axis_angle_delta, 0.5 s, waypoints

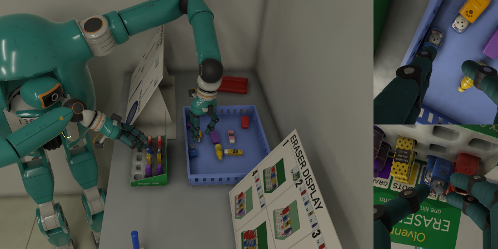R 303 269 77, 31 74 -59, -95 20 -25, 19, tips 0 -15 145, 12 24 147, -12 19 145. L 343 452 84, 1 -15 -99, -7 99 -15, 30, tips 0 38 144, 12 -7 155, -12 -12 156. Base. Camera 1104 35 862, -68 34 -65, 43 90 2

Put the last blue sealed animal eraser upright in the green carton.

right position: 0.0 0.0 0.0; rotation: -0.73 0.64 -0.25 0.7; gripper: 0.5; thumb: 0.0 0.6 -0.2; index: 0.0 -0.1 0.0; middle: 0.0 -0.8 -0.2
left position: 0.4 -0.6 -2.8; rotation: -0.05 0.99 0.16 2.5; gripper: 3.0; thumb: 0.0 0.0 0.0; index: 0.0 -0.2 0.0; middle: 0.0 -0.4 0.0
base: 0.0 0.0 0.0
